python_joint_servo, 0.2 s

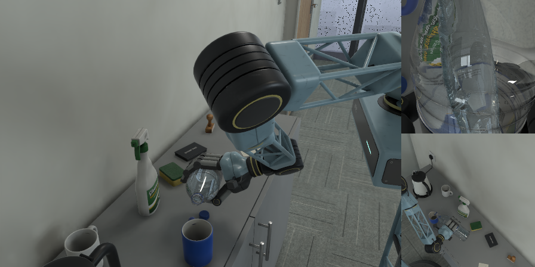R joints -46 80 -32 143 13 -93 60, 593 51 103, 91 11 -39, 41 -22 88, 44, tips 0 -39 175, 30 28 177, 0 29 177, -30 31 178. Torso joints 664. Camera 352 817 706, 24 -85 -48, -97 -26 -3
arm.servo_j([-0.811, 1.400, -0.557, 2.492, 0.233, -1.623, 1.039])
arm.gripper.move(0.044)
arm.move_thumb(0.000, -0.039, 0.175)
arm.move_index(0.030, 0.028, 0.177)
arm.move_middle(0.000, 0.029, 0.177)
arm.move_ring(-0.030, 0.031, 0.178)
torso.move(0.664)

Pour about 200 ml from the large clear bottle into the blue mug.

arm.servo_j([-0.837, 1.419, -0.554, 2.483, 0.272, -1.578, 0.983])
arm.gripper.move(0.030)
arm.move_thumb(0.000, -0.014, 0.169)
arm.move_index(0.030, 0.019, 0.175)
arm.move_middle(0.000, 0.018, 0.175)
arm.move_ring(-0.030, 0.020, 0.175)
